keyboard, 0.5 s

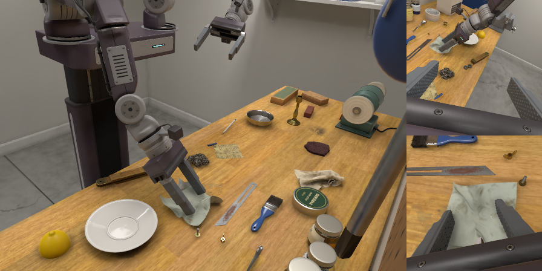R 9 477 533, 58 79 -20, -32 0 -95, 66. L 48 215 950, -39 44 -81, -91 -8 40, 110. Camera 1395, 3 49 87, 100 -6 0

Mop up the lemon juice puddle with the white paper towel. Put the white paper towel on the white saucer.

R> d10 w10
